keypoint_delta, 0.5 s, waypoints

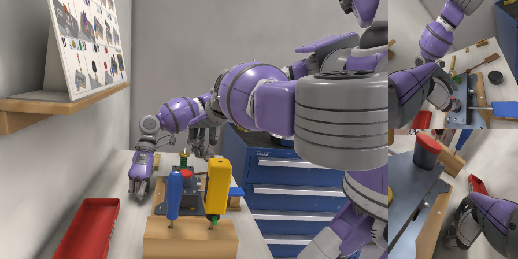R -122 408 658, 0 100 0, -6 0 -100, 13, tips 18 27 106, 18 67 107, 6 43 74, -10 40 66. L 46 240 629, 0 100 0, 54 0 -84, 20, tips 15 -29 125, 24 -64 126, 6 -64 125, -10 -40 66. Base. Camera 403, 2 26 96, 100 -9 0

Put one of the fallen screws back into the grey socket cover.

R500502501500499491501499508t500505500i501492500m500500500r500500500 L500500500497500504502500497t500500500i500500500m500500500r500500500
